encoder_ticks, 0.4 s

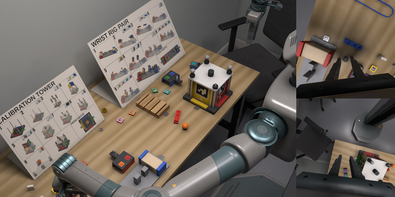R joints 133 68 -103 132 120 -100 58, 382 -339 258, 0 0 -100, -11 99 0, 32. L joints 96 78 -103 76 93 -83 -59, 526 695 29, 0 -1 -100, 84 55 -1, 39. Torso joints 606. Base. Camera -118 1027 1275, 45 -54 -71, -78 -62 -3
3561,2826,881,3554,3412,916,2712,32,3138,2936,881,2917,3108,1098,1377,39,606,0,0,2048

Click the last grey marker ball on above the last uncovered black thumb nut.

3561,2826,881,3554,3412,916,2712,32,3131,2935,880,2917,3109,1107,1378,39,606,0,0,2048
